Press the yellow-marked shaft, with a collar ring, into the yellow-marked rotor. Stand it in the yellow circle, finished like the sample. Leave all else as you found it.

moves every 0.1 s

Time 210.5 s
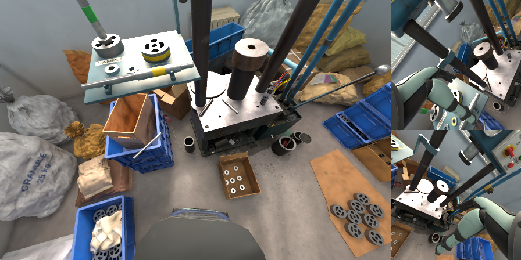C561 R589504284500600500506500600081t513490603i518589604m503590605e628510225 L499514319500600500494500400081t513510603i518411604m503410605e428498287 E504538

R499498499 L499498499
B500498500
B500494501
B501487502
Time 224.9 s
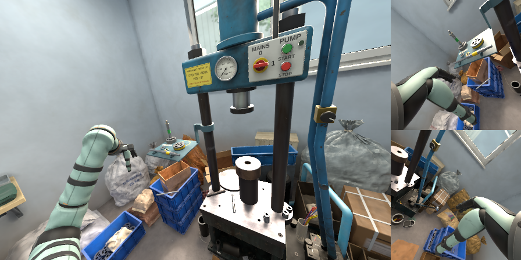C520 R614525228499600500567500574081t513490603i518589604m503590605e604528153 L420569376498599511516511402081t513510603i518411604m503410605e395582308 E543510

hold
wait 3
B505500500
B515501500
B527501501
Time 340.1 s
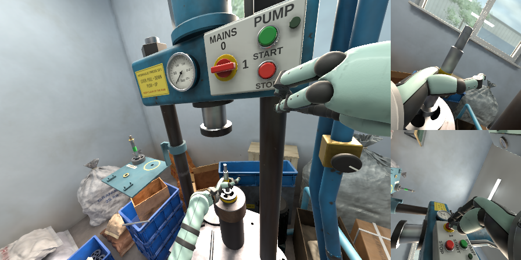C520 R527508290494523597415448507000t511536603i519542605m504542605e604554229 L533614370598520495493511401000t570480586i516473563m505470558e454632288 E543510

Lt505497495i500498497m499498497
Lt505498495i501498497m499498496
Lt505498495i501498497
Lt505498495i500498497m500498496
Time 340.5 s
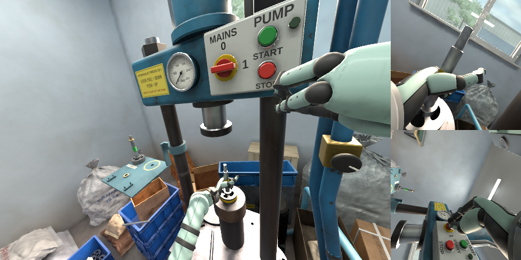C520 R527508290494523597415448507000t511535603i519541605m504542605e604554229 L533614371598520495493511401000t577477580i517470559m504470558e454632288 E543510

Lt506502493i500498497m501498496
Lt502491496i500498497
Ri499498499 Lt494478500i501498497m501498496
Lt492479502i501497498m501497497
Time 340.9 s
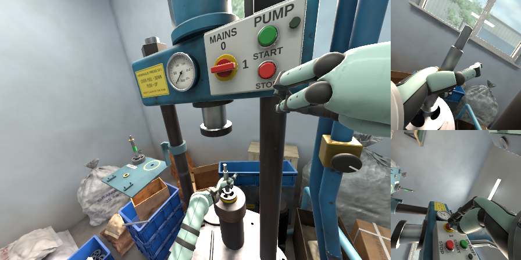C520 R527508290494523597415448507000t511535603i518541605m504542605e604554229 L533614370598520495493511401000t577464576i517468556m505470557e454632288 E543510

Lt489479501i500497498
Lt486480499i500497498m500497498
Lt485481497i500497497m499497498
Lt486484496i500498497m498497498
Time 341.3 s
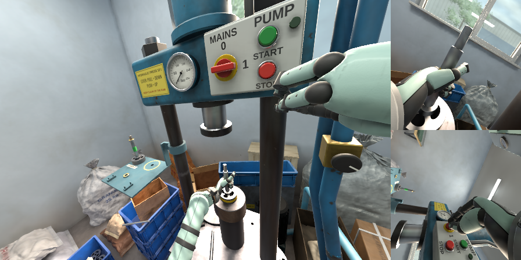C520 R527508290494523597415448507000t511535603i518541605m504542605e604554229 L533614370598520495493511401000t562440575i517467556m505469557e454632288 E543510

Lt489489496i499498496m497497497
Lt489490495m498498496
Lt487489492m499498495
hold
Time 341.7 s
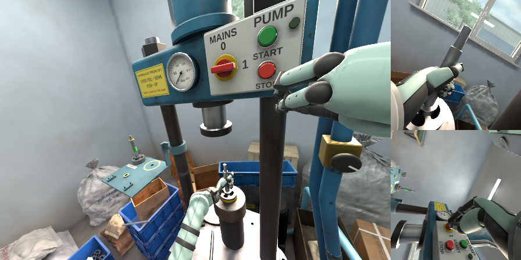C520 R527508290494523597415448507000t511535603i518541605m504542605e604554229 L533614371598520495493511401000t554434572i516467555m503469557e454632288 E543510

Lt491491489m503497497
L499497500t493492490
L500496500t495494493m503497497
R499498498 L500495499
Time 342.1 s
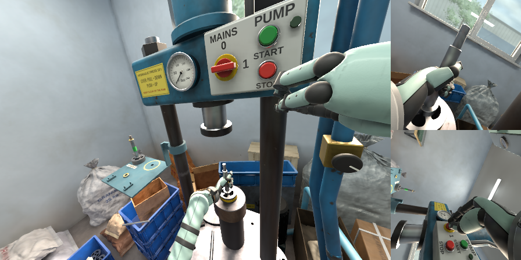C520 R527508290494523597415448507000t511535603i518541605m504542605e604554229 L533614371598521495493512401000t553431567i516467555m506469557e454632288 E543510

L500493498
L500487498t495495496
L500477498
L500466498
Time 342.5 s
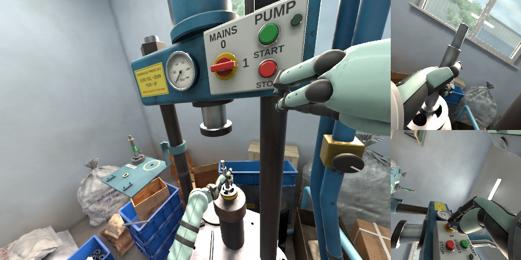C520 R527508289494523597415448507000t511535603i518541605m504542605e604554228 L532608370598519495493511401000t553431567i516467555m507469557e454631288 E543510

Rt500502499 L499456497
L499451498
L499451498
Ri500499500 L496454498501499502500e509490520
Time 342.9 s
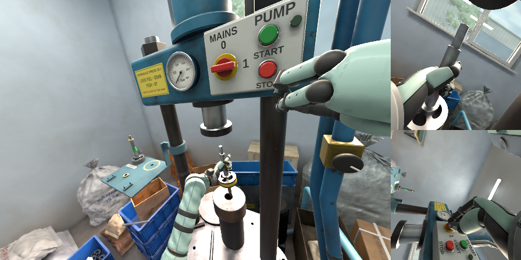C520 R527508289494523597415448507000t511535603i518541605m504541605e604554228 L532589370598519495493511401000t553431566i516467555m507469557e457628296 E543510

L490456498501497502500
L476462497500494502500
Ri500498499 L458470495500490502500
L447477495500487502500
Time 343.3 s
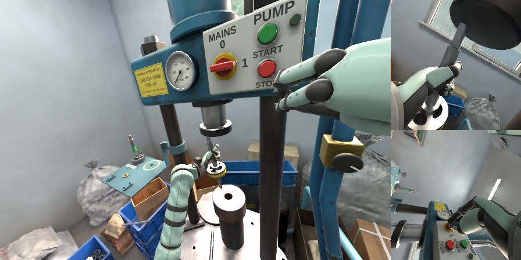C520 R527508289494523597415448507000t511535603i519541605m504541605e603553228 L518575370598519507505511401000t553431566i516467555m507469557e455626300 E543510

L444479495500486503500
L445479496500486503500e479499501
L446478499500486503500e480496505
L448477504500486503500e479493510
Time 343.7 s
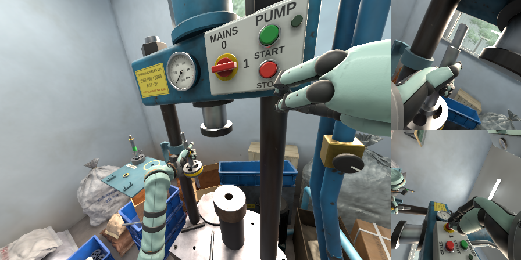C520 R527508289494523597415448507000t511535603i519541605m504541605e604554228 L494567371594519528526510404000t552431566i516467555m507469557e446626300 E543510

L449477509500485504500e480490515
L450476514500484504500
L452475520499484503500
L455475524499484503500
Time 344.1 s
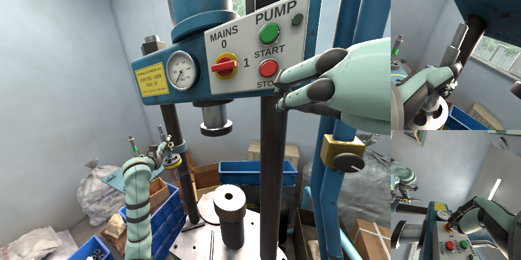C520 R527508289494523597415448507000t511535603i519541605m504541605e604554228 L472558379585521549548510413000t552430566i516467555m507469557e438620306 E543510

L456476527499484503500
L458480529499484503500
L462484530500484503500
L465489531500485503500
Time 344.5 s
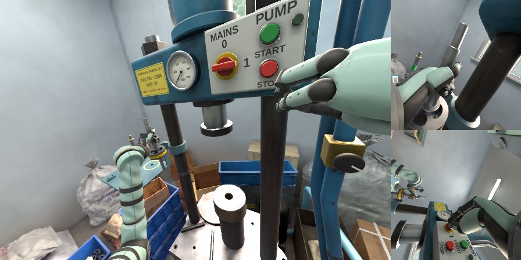C520 R527508289494523597415448507000t511535603i519541605m504541605e604554228 L454552393571522567566510426000t552430566i516467555m507469557e435613313 E543510

Ri499498500 L468494532499486503500
L470498532499486503500
Rt500503500 L471500533499486503500
Ri499497499 L473502533499487502500
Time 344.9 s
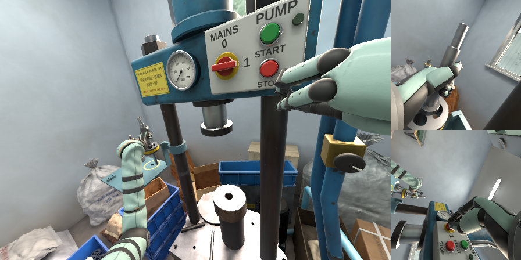C520 R527508289494523597415448507000t511535604i518542605m504541605e604554228 L440553409557523579579510440000t552431566i516467555m507469557e435608318 E543510

L475503531499488502500
L479503526499491503500
L485501519499494503500
L488500514499496502500
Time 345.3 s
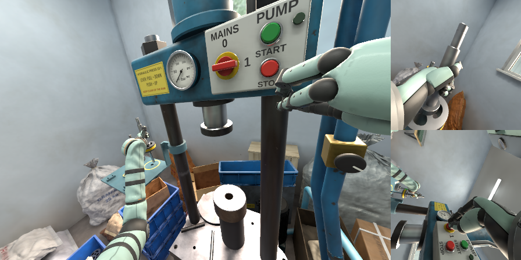C520 R527508289494523597415448507000t511535604i518541605m504542605e605554228 L431556421548523585585511449000t552430566i516467555m507469557e435604321 E543510

L490500511499497502500
Ri500498499 L491501510
L492501509
Rt500502499 L493499506
